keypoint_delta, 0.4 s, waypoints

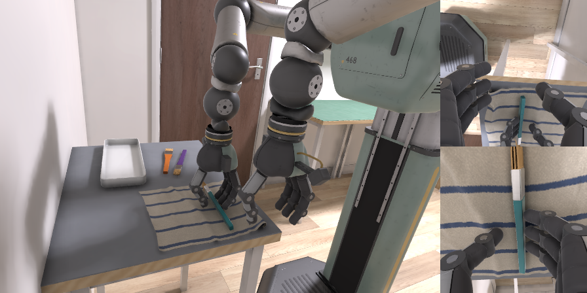R 16 350 551, 1 100 -1, 91 -1 40, 26, tips 0 -22 145, 23 21 147, 0 22 147, -23 22 147. L 118 278 410, 0 100 1, -92 0 -38, 55, tips 0 37 145, 23 -36 146, 0 -36 146, -23 -36 146. Base. Camera 380, 3 36 93, 100 -9 0

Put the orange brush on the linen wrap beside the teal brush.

R497488498493500497505500502t500496500i500503500m500504500r500504500 L500500500496500499504500502t500500500i500499500m500499500r500499500 B500500500
